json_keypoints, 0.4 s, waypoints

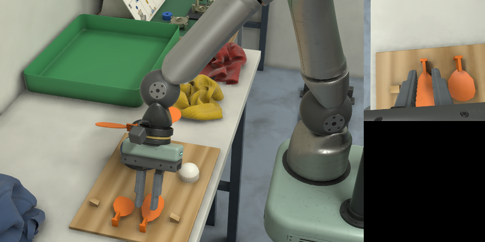R 355 353 60, 0 50 -87, 100 0 0, 20. Camera 74 1066 816, 22 -77 -59, -96 -27 -1
{"arm": {"points": [355.4, 293.2, 164.3, 335.4, 352.9, 60.2, 375.3, 352.9, 60.2]}}

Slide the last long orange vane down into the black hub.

{"arm": {"points": [355.6, 305.0, 142.3, 335.7, 365.7, 38.8, 375.5, 365.6, 38.8]}}
